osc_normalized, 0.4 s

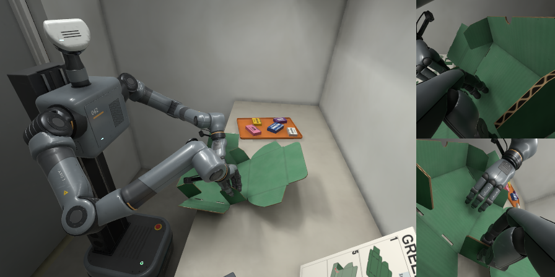R 635 -127 925, 35 -1 -94, 2 100 0, 0, tips 17 37 124, 24 52 125, 6 53 123, -13 50 121. L 579 38 869, 35 -7 -93, 4 100 -6, 82, tips 14 4 123, 28 -94 125, 6 -94 125, -17 -95 121. Base. Camera 677 -671 1483, -18 83 -53, 98 20 -3

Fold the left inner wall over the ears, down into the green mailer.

[-0.171, 0.003, -0.033, -0.005, 0.005, 0.001, 1.00, 0.009, 0.031, -0.015, 0.000, -0.010, -0.006, 0.000, 0.000, 0.000, 0.000, 0.000, 0.000, 0.000, 0.000, 0.000, 0.000, 0.000, 0.000, -0.63, 0.000, 0.000, 0.000, 0.000, 0.000, 0.000, 0.000, 0.000, 0.000, 0.000, 0.000, 0.000, 0.000, 0.000, 0.000]
